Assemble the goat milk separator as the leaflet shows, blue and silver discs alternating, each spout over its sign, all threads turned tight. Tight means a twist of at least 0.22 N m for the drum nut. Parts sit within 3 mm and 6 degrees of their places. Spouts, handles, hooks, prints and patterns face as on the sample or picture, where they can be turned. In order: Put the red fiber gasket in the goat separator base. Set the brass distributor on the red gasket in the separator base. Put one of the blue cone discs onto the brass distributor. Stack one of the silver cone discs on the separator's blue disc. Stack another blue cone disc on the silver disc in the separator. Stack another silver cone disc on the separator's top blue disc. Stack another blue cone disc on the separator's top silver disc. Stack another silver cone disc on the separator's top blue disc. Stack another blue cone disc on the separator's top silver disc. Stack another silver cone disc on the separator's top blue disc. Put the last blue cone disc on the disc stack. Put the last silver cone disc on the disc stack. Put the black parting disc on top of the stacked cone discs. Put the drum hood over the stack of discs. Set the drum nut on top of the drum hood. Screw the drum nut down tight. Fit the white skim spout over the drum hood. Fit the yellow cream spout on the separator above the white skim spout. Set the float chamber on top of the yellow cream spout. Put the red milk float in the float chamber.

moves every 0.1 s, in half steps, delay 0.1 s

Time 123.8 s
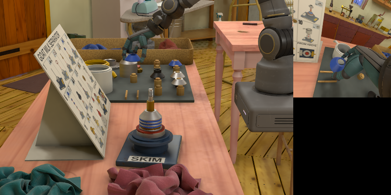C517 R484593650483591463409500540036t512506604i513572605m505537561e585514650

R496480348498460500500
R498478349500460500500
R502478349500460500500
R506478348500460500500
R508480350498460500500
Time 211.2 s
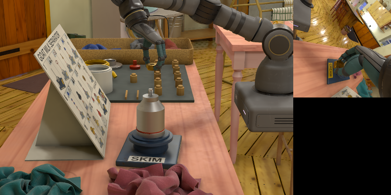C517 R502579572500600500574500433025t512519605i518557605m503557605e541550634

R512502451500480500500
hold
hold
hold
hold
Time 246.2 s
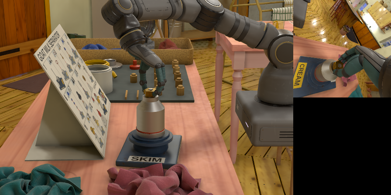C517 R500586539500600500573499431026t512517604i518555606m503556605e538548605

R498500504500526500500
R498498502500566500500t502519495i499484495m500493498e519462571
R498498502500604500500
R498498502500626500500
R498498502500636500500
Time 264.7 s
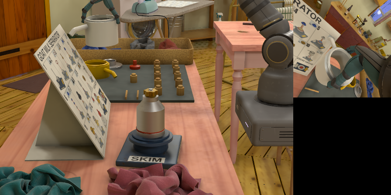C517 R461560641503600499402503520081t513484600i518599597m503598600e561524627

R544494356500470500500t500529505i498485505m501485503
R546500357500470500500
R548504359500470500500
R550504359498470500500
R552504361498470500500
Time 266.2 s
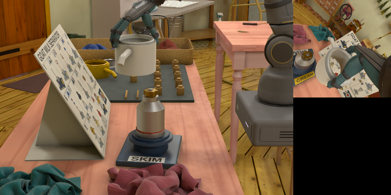C517 R492562559502600501409502460081t513485600i518599597m503599600e583511608

R550512391498474500500
R538516418498482500500
R522514450498488500500
R511508477
hold
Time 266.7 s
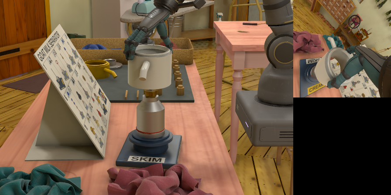C517 R500565540502600501415502447081t513485600i518599597m503599600e581512605

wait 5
R500498504
hold
hold
hold
R500502504496496498500e493502509
R500508504492492497500
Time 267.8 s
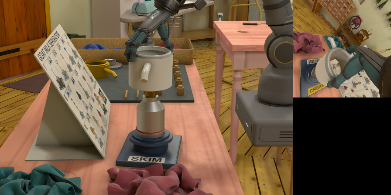C517 R500565540502600501416502446081t513485600i518599597m503599600e581512605

R500524504490492497500
R500542502492492497500
R500562502
R500580502t500527505i498485505m502484503
R500600502
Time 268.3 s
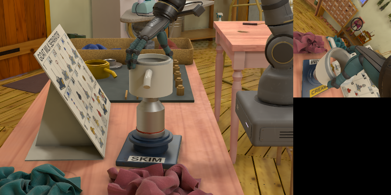C517 R500572540504600497418501442081t513485600i518599597m503599600e578513607

R500612502
R500612500
R500600502
R502576502
R502552502t499520505i498489504m501488503
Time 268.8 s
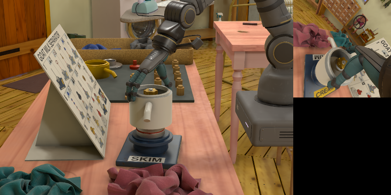C517 R500592540504600497419502442081t513485600i518599597m504599600e573515607

R500528502t500507502i499496501m500496501
Rt500499500i500501500m500501500
Rt500499500i500501499m500501499
Rt500499499i500502498m500502498
Rt500499499i500502498m500502498
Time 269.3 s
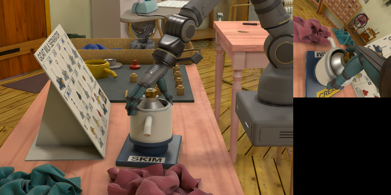C517 R500599540504600497419501442081t513482599i518601596m503600600e570516606

Rt502495496i500506495m500507494
Rt499488490i500507496m500510492
Rt500490492i500506496
Rt499493494
hold
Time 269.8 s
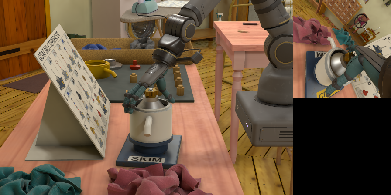C517 R500599540504600496419501442081t512472592i518608591m503610592e570516606

Rt500498499
Ri500501500
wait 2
R502500502502500500500
R501502504506500501500
R501504504508500503500
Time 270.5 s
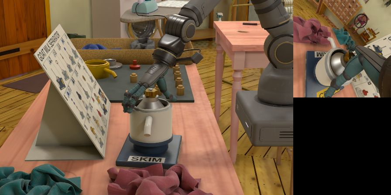C517 R500599540504600497419502442081t513469589i518610590m503611591e570516606

R501504506508500503500
R501502504506500503500
hold
hold
Rt500502502i500496503m500496503
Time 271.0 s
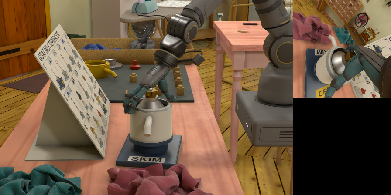C517 R501599541503600501419503442081t513469589i518610590m503611591e571516605

Rt500505504i500494505m500494504
Ri500494504m500494504
Rt500503503i500494504m500495504
Rt500502502i500499501m500496504
Ri500501500m500496504
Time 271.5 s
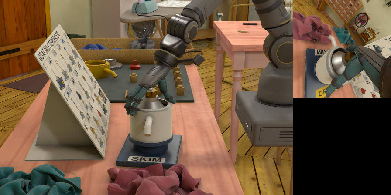C517 R501599541502600501419503442081t513474594i518604595m503604597e571516605

Rt500502501m500495503
Rt500503502m500498501
Rt500504503m500499500
Rt500504503
Rt500503502
Rt500502501
Rt500502501
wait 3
Rt500504501i499493504m500496501
Rt501515505i499486507m500491503
Rt502527506i499479507m500487503
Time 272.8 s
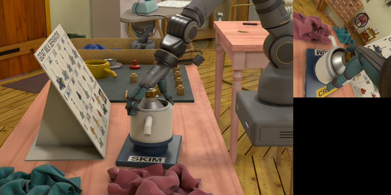C517 R500599541502600501419503442081t513483599i518602596m503601599e571516605

Rt501527506i499480507
Rt501527506i499481507m501487503
Rt501527506
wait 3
R500498504
R500498502500504498500
R500498502500508498500
R500498502500512500500
R500498502500512500500
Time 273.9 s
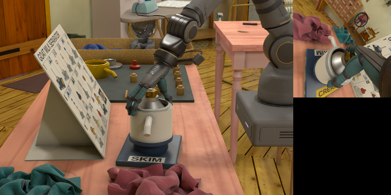C517 R500599541503600501417503444081t513486600i519601597m503600599e571516604

R500500502
Rt499519505i499486506m500490503
R500502502t500506502i500495502m500497501
Rt500499500i500501500m500501500
Rt499499499i500501499m500501499
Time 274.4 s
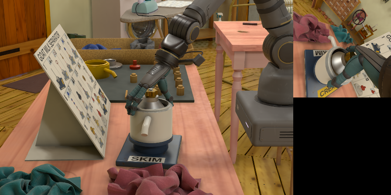C517 R500599541503600501415503448081t513484600i519603596m503601599e572516603

Rt500499499i500501499m500502498
Rt503498498i500501498m500502497
Rt499494496i499505495m500505495
R500498502500502500500t499488491i499507494m500508494
Rt499489493
Ri499502499
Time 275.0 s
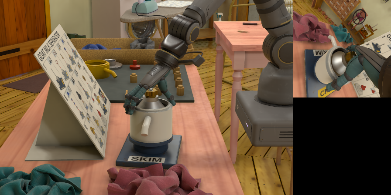C517 R501599541503600501415503448081t513477596i518608591m503607593e572516603

Rt500497497
hold
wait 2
R500478500
R500456500
R500438500
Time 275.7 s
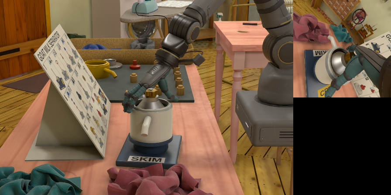C517 R501597541503600501414503448081t513469589i517610590m503611591e573515603

R500434502
R500452502
hold
hold
hold
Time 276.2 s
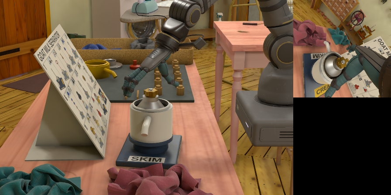C517 R501588541503600501414503448081t513469589i517610590m503611591e576514604

hold
B500499500
B500494500
B500483500
B500470499
B500458499
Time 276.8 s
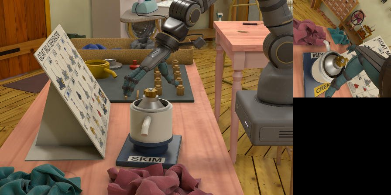C517 R501589544503600501414503448081t513469589i517610590m503611591e576514611

B500448499
B500441499
B500436499
R500498502 B500434499
B500433499
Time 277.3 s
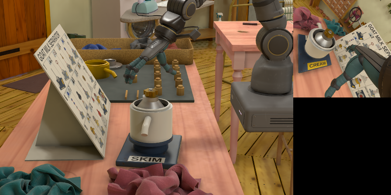C517 R500588571503600501414503449081t513469589i517610590m503611591e576514635

B500436499
B500441499
B500449499
B500458499
B500470500
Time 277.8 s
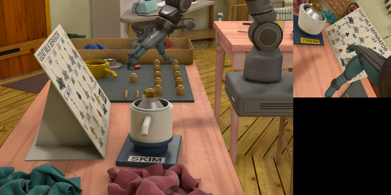C517 R500588604503600501414503449081t513469589i517610590m503611591e576514667

B500482500
hold
hold
hold
hold
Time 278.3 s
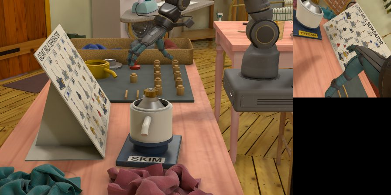C517 R500588612503600501414503449081t513469589i517610590m503611591e576514675

hold
R490488519
R478478538500502500500
R457480574500506500500
R440492602500508500500
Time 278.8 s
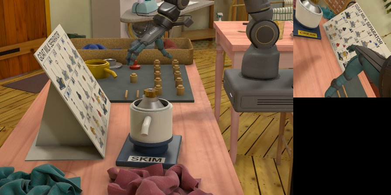C517 R499587614503600501414503449081t513469589i517610590m503611591e577514676

R427506622500510500500
R424516632500510500500
R424522636500510500500
R424524638500510500500
R426526638500510500500
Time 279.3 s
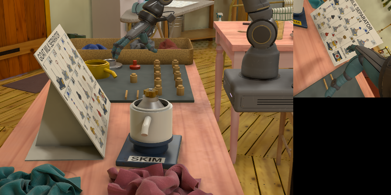C517 R485588639503600501411503455081t513469589i517610590m503611591e572515684

R428526639500510500500
R429526641502510500500
R431524641502510502500
R431526641502510500500
R433526641500510500500
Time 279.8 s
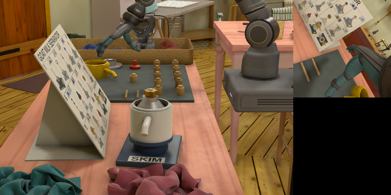C517 R472593663503600501408503460081t513469589i517610590m503611591e566520691

R435526641500510500500
R437526642500510502500
R439524644500510502500
R439526644500510502500
R441528644502510500500
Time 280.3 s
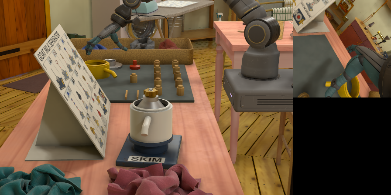C517 R458598693503600500406503467081t513469589i517610590m503611591e555532704

R444530638502510500500
R454532616502508500500
R466532589
R480524554
hold
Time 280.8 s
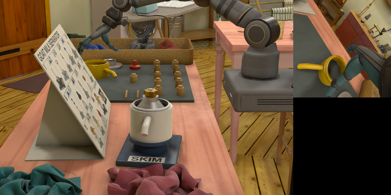C517 R448604717503600500404503472081t513469589i517610590m503611591e546548710

hold
R498500504500502500500
hold
R500500500
hold
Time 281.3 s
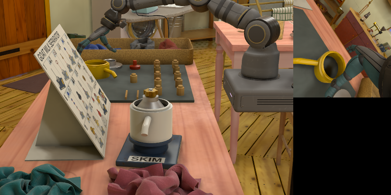C517 R447605719503600501404503473081t513469589i517610590m503611591e546549710

hold
R500512498
R500526496500500502500
R500540496
R500546498
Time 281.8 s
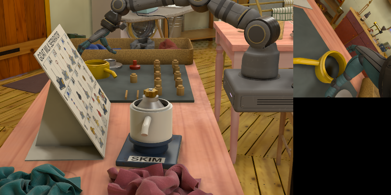C517 R447609719503600501404503473081t513469589i517610590m503611591e546550710

R500548500
R500542500
R500530500
hold
hold
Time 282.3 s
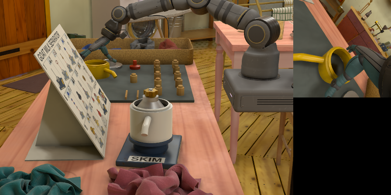C517 R447616718503600501404503473081t513469589i517610590m503611591e545552711

Rt500502502i500497502m500497502
Rt500504504i500495504m500495504
Rt500504504i500495504m500495504
Rt500503503i500496504m500495504
Rt500502502i500495504m500495504
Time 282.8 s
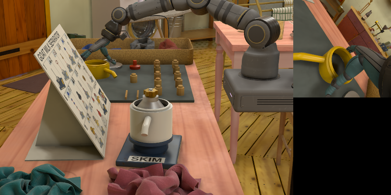C517 R447616718502600501404502473081t513473593i517605594m503605595e545552711

Rt500502502i501500500m500495504
Rt500502502m500495504
Rt500503502m500499500
Rt500503502i500501499m500500499
Rt500504502
hold
Rt500503501
Rt500502501
hold
